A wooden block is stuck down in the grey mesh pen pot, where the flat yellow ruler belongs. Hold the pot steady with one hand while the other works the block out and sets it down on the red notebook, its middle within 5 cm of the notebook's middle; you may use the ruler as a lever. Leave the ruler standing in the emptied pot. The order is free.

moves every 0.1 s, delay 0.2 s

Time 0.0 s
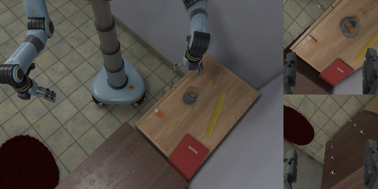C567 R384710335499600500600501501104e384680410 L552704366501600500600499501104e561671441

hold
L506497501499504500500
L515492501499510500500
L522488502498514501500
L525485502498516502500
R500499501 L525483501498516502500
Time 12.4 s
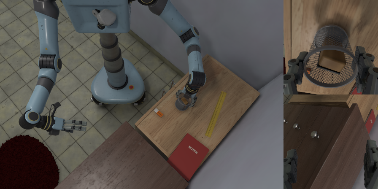C567 R423742307572570499569428502104e383719386 L561764354492599489585501447079e567727438

R518467487499503481500 L464479470486504514500
R518465488499503481500 L464478471486504514500
R519464489499502481500 L463477472486504513500
R520464490499502481500 L463475472486504513500
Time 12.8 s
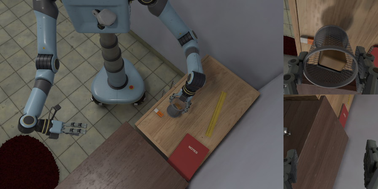C567 R431730301587548496549413501104e382714382 L548756342474593474580506441079e563728432

R520464490499502481500 L462474473486503514500
R520464491500502482500 L461472474486503514500
R519465492500503482500 L461471476486503514500
R516471493500503485500 L461470477486503514500
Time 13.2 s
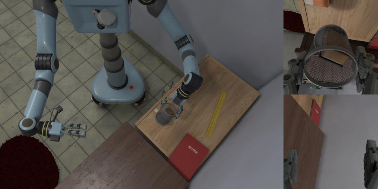C567 R439715297597523494523403501104e384709380 L533746330456580459575508435079e558730427

R510479495500502489500 L461469479486503514500
R505488497500501494500 L460468480486503514500
L460468481487503514500
R500499501500500499500 L459469481487503514500
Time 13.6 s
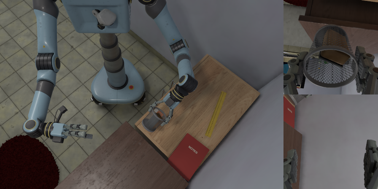C567 R446703294600502491502400500104e387706379 L517735320440561448571509430079e551733422

L458469482486503514500
L456471482486503514500
L456472482486504514500
L457472481486504513500
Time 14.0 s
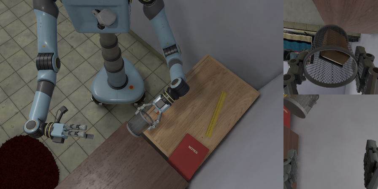C567 R446702293600500490500400500104e387706378 L500722312428538442565508425079e540737416

L458473480486504513500
L461473479487504512500
L465474480487503511500
L474478485490502509500
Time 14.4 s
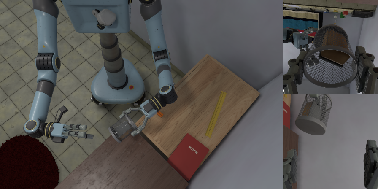C567 R446702293600500490500400500104e387706379 L482711303420512441560504420079e525738409

L483485490493501507500
L492491495
hold
hold
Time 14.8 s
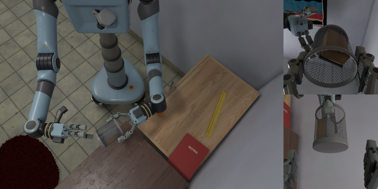C567 R446702293600500490500400500104e387706379 L471702296417493444556500417079e515735402

hold
hold
L500499501
R500499501 L500499502499500501500
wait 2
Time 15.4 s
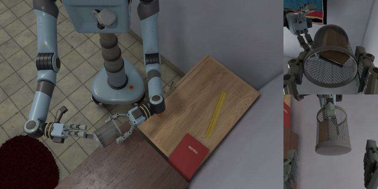C567 R446702293600500490500400500104e387706379 L470702296418492444556500417079e514735402

R500499501
hold
R502499501
R511499500
R521499499499500501500
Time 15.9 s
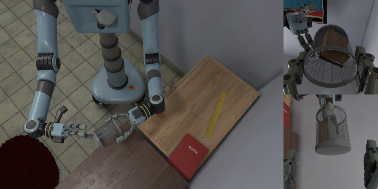C567 R446702293600500490500400500104e387707379 L470702296418491444556500417079e514736402

R528499498
R530500498
R529500498
R527499498
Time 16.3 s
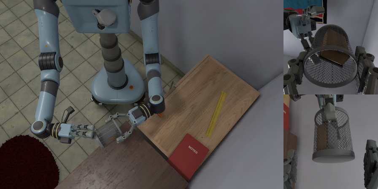C567 R455702293600501491501400501104e391704378 L470702296418491444556500417079e514736402

R520499498
R513500499
R506500500
hold
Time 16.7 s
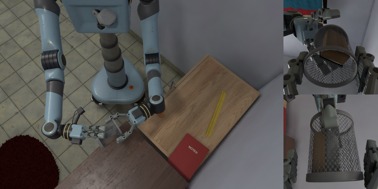C567 R465702292600500490500400501104e397699376 L470702296418491444556500417079e514736402

hold
R500499501500500500460
R500499501500500500460
R500500501500500500460
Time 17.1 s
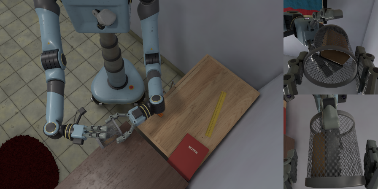C567 R466702292600500490501400501104e398698376 L470702296418491444556500417079e514736402

R500501501500500500465
hold
hold
hold
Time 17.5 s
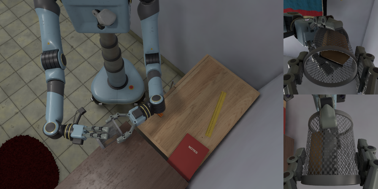C567 R466702292600500490500400501083e398698376 L471702296418492444556500417079e514736402

hold
L500499501500500500500
hold
hold
hold
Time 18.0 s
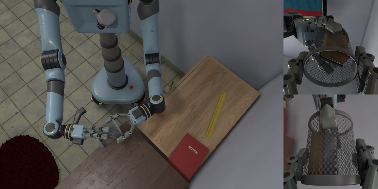C567 R466702292600500490500400501080e398698376 L471702296418492444556500417079e514736402

L500499501
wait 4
L500499501500500500521
hold
hold
hold
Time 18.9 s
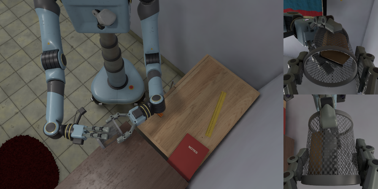C567 R466702292600500490500400500080e398698376 L471702296418492444556500417083e515736403

hold
hold
L503500503497500504500
L510499508493500510500
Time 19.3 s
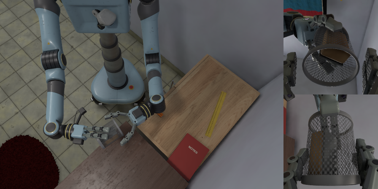C567 R466702292600500490501400501080e398698376 L471702296418492444556500417104e515736403

L517501513491500515500
L521502515489500516500
L521503515489500517500
L521503514489499517500
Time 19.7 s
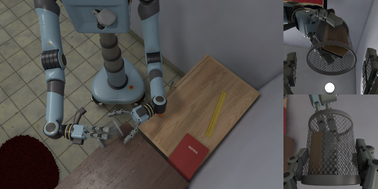C567 R466702292600500490500400501080e398698376 L476703300420475446556500417104e517738406

L520503514490499516460
L518503513491500514460
R500497501498500503500 L513502510493500510460
R500493501495500507500 L506500505496500505460
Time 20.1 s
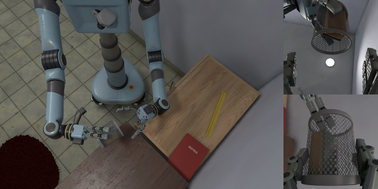C567 R466702292600500490500400501080e398698376 L484704306429450451557500418102e519742412

R502489501492500511500 L501499502499500502460
R503487502490500514500 L500499501500500501460
R504486503489499516500 L500499501500500500460
R504487504489499516500 L500500500500500500472
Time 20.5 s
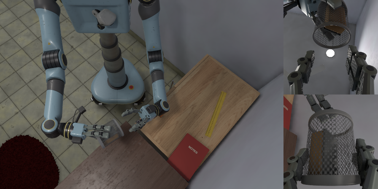C567 R467699292599511490512401509080e399698377 L486705308433443453557500418050e519743413

R504487504489500515500
R505488505489500515500
R506489505490500515500
R506490504491500513500
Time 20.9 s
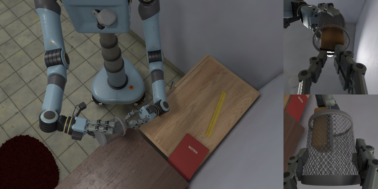C567 R468695293594532486534409524080e402697377 L487705307433443453557500418015e519743413

R504492504493500510500 L499499501
R502495503495500507500 L499499501
hold
R500500500501500499500
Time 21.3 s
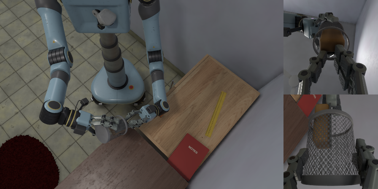C567 R470691294587546482549420535080e406696377 L486705307433443453557500418015e519743413

R498503499504500494500
R495505497507500489500
R494508497509500486500
R494509497510500485500
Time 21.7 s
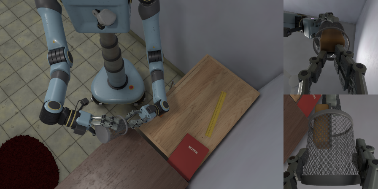C567 R470692294589543483547418533080e406696377 L486705307433443453557500418015e519743413

R495510497511500485500
R495510497511500484500
R495511498511500484500
R496512499510500485500
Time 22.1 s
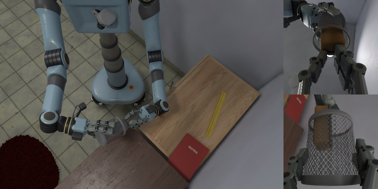C567 R468696293596525488527406519080e401697377 L486705307433443453557500418015e519743413

R497510499510501486500 L500499501500500500540
R498508499508501488500 L500499501500500500540
R499506500506500492500 L500499501500500500540
L500500500500500500540
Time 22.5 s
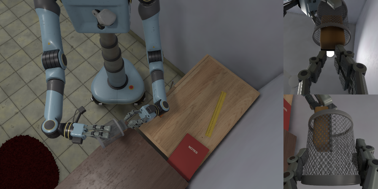C567 R466701292599506490506400504080e398698376 L486705307433443453557500418020e519743413

L500500500499500500537
L500499501
hold
hold
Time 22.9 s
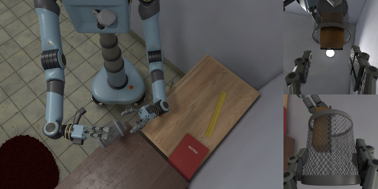C567 R466702292600501491501400501080e398697376 L486705307433443453557500418073e519743413

hold
L502502501502501498460
R500499500499500500500 L503504501503501496460
R500495501497500504500 L503504501502500497460
R501491502494500509500 L501501501501500499460
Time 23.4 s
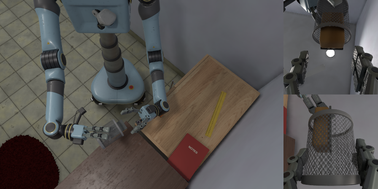C567 R466702292600501491501400501080e398697376 L487705307432444453557500418072e519743413

R502488503491500513500 L500500501500500499467
R504487503489500515500
R505487504489500516500
R505487504490500515500 L500499501
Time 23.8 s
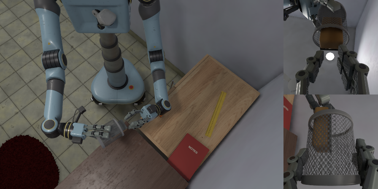C567 R466699292599512490513401509080e399698377 L487706308430447452556500417019e521743414

R505487505490500515500
R505488505489500515500
R506489505489500516500
R507489505489500515500
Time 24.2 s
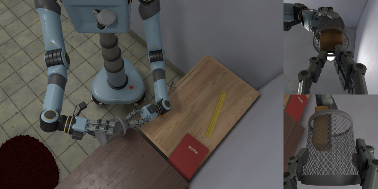C567 R469695293594532486534409523080e403698377 L487706308430447452556500417015e521743414

R507490505490500514500
R506492506492500512500
R505494504495500509500
R503497503497500505500
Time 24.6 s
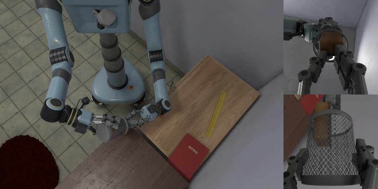C567 R471691295585549480553424537080e408696378 L487706308430447452556500417015e521743414

hold
R499500500501500498500
R496503498504500493500
R494505497508500488500
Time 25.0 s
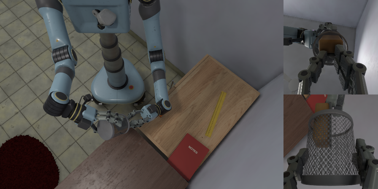C567 R472689296580555476560431541080e411695379 L487706308430447452556500417015e521743414

R492508496510500485500
R492509496510499484500
R493509496510500484500
R494509496511500484500
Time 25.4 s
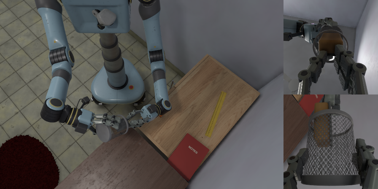C567 R471691295587545482549419533080e407696378 L487706308430447452556500417015e521743414

R494510496511500485500
R494511497511500485500
R495511498510500484500
R496511498510500484500 L499499501500500501540
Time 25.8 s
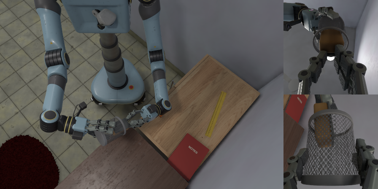C567 R468696293596526488528406520080e401698377 L487706308430447452557500417015e521743414

R497511498510501486500 L500499501500500501540
R498509499508501489500 L500500501500500500540
R499505500505500493500 L500500501500500499540
L500499501500500500534
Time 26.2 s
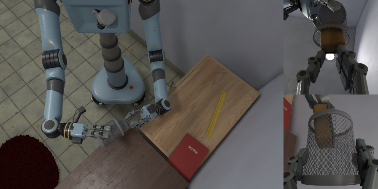C567 R466701292599506490507400505080e398698376 L487706308430446452557500417028e521743414

hold
hold
L493500496500500500495
L488501491500499500492
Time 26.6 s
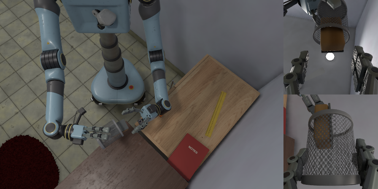C567 R466702291600500490501400501080e398697376 L487706308430447452557500418075e521743414

L486500490
L489500493
L494500497
hold
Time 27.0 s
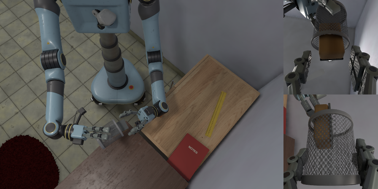C567 R466702291600501490501400501080e398697376 L484706305431446452557500418067e517742412

hold
L500499501500500500466
hold
hold
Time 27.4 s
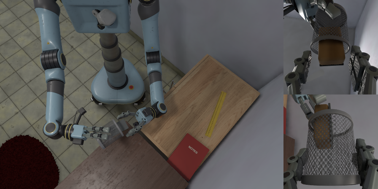C567 R466702291600501490501400501080e398697376 L482707304431447451557500418067e516742411

hold
hold
hold
hold
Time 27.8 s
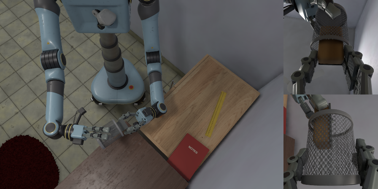C567 R466702291600501490501400501080e398697376 L482706304431447451557500418044e516742411

hold
L511497508
L524496516
L533498519501500499500
L535502515503499498500
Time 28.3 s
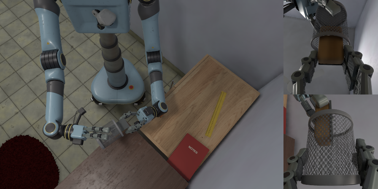C567 R466702291600500490501400501080e398697376 L485706306431447451557501418044e517742412

L533514500508497495500
L530525485513496492500
L527530477515495492500
L526531475516494492500
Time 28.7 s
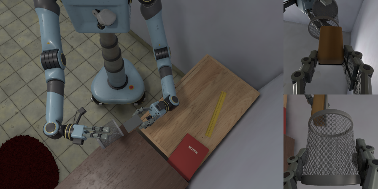C567 R466702292600501490501400501080e398697376 L499710309429455445559504420044e529743419

L527531476516492492500
L528530477516492492500
L530529479516491493500
L530527480516491493500
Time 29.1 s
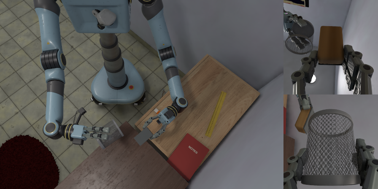C567 R466702291600501490501400501080e398697376 L510723299431477431567514428044e536739417

L532524482516490494500
L532522484516490494500
L533520485515489495500
L533516486515489495500
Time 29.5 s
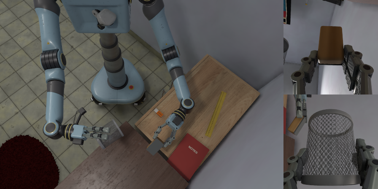C567 R466702291600501490501400501080e398697376 L524734291440500420578523441044e540736414

L532513487515488495500
L529510488515488495500
L526509488515489496500
L522507489515489496500
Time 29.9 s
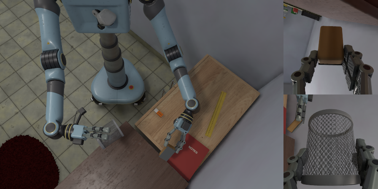C567 R466702291600501490501400501080e398697376 L537741285454521414587528460044e543732411

L519507490515489495500
L517507490514489494500
L517508491514489494500
L517510493515489494500
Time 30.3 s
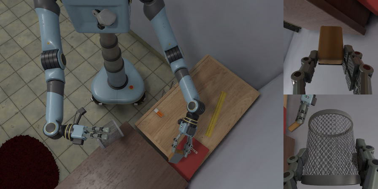C567 R466702291600501490501400501080e398697376 L547744280469542415594529481044e543728406

L517510495515488494500
L516510497514488493500
L516510499514489493500
L516510501514489493500
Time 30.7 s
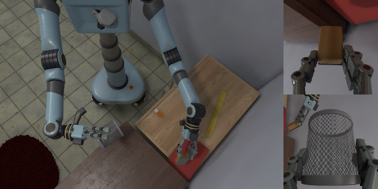C567 R466702291600501490501400501080e398697376 L554748277487561422597524503044e540722399

L516510503514489493500
L515511505514489492500
L514514507513490492500
L512517509512491492500
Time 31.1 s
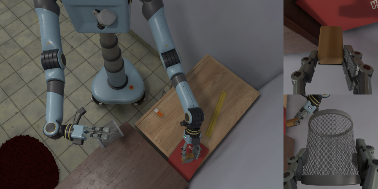C567 R466702291600501490501400501080e398697376 L561753278505576435597512522044e536716392

L506518507507495495500
L502515503
L500509501
L499503501500500500500
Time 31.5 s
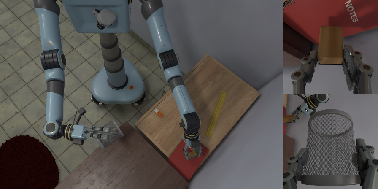C567 R466702291600501490501400501080e398697376 L565760280518583447595500532044e533711387

hold
hold
hold
L500501500
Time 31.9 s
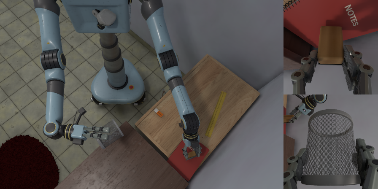C567 R466702291600501490501400501080e398697376 L565761280518583447595500533044e532711387

L500504500
L500505501
L500505501
L500505501
L499505500
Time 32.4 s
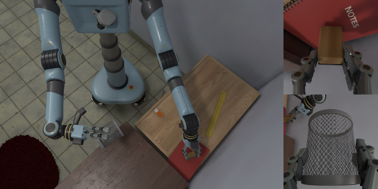C567 R466702291600501490501400501080e398697376 L565763280518583447595500532044e532711387

L499505500
L500505501
L500499501
hold
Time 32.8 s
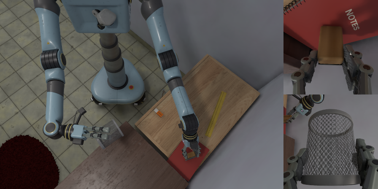C567 R466702292600501490501400501080e398697376 L565765280518583447595500532044e532711386

hold
hold
hold
hold
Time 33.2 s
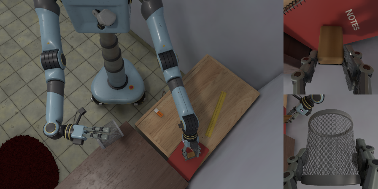C567 R466702291600501490501400501080e398697376 L565765280518583447595500532044e532711387

L500499501500500500521
hold
hold
hold
hold
